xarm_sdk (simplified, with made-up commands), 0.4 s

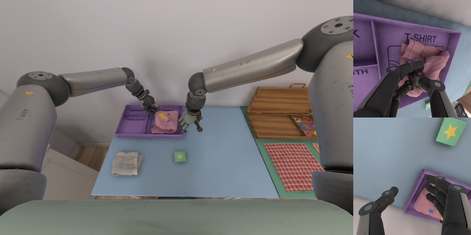R 507 -74 905, 15 0 -99, -40 91 -5, 61, tips 0 -40 145, 23 38 146, 0 39 147, -23 38 146. L 651 135 852, -1 -40 -91, -2 -91 40, 0, tips 0 -1 141, 23 13 140, 0 -10 150, -23 12 141. Base. Head 0 52. Camera 132 0 1452, 62 0 -79, 0 -100 0
right.set_servo_cartesian([507.2, -74.4, 904.8, -176.8, 7.7, -155.9])
right.set_gripper_position(409)
right.move_thumb(0.0, -39.9, 144.9)
right.move_index(23.0, 37.9, 146.4)
right.move_middle(0.0, 38.5, 146.7)
right.move_ring(-23.0, 38.2, 146.3)
left.set_servo_cartesian([651.2, 135.1, 851.7, 156.1, 0.0, -1.1])
left.set_gripper_position(0)
left.move_thumb(0.0, -1.0, 141.3)
left.move_index(23.0, 12.6, 139.8)
left.move_middle(0.0, -10.1, 149.7)
left.move_ring(-23.0, 12.0, 140.6)
base.move(0.0, 0.0, 0.0)
head.move(-0.1, 51.6)

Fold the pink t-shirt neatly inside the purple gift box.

right.set_servo_cartesian([520.6, -55.3, 901.9, -180.8, 8.2, -162.3])
right.set_gripper_position(347)
right.move_thumb(0.0, -34.9, 144.9)
right.move_index(23.0, 34.2, 146.4)
right.move_middle(0.0, 33.5, 146.7)
right.move_ring(-23.0, 34.5, 146.3)
left.set_servo_cartesian([651.0, 137.2, 852.9, 156.1, 0.0, -1.1])
left.move_thumb(0.0, -15.7, 131.7)
left.move_index(23.0, 12.4, 140.0)
left.move_middle(0.0, 13.4, 138.7)
left.move_ring(-23.0, 12.4, 140.3)
